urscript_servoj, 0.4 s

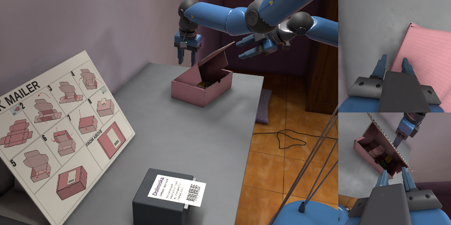R joints -35 -16 122 -30 -56 -24, 470 -52 191, 83 9 -55, 52 -47 71, 40. L joints -16 40 50 11 -78 -63, 671 7 118, 15 -24 -96, -97 -22 -10, 44. Torso joints 739. Base. Camera -31 1074 575, 52 -71 -47, -80 -60 1
servoj([-0.6175, -0.2834, 2.1224, -0.5209, -0.9777, -0.4115]) # right
rq_move(147) # right
servoj([-0.2729, 0.6947, 0.8788, 0.1929, -1.3594, -1.1059]) # left
rq_move(135) # left
set_torso([0.739])
set_base([0.000, 0.000, 0.0000])

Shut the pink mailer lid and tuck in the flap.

servoj([-0.6801, -0.1723, 2.1369, -0.5211, -1.1954, -0.7240]) # right
servoj([-0.2730, 0.6945, 0.8773, 0.1927, -1.3576, -1.1064]) # left
set_base([0.000, 0.000, 0.0001])
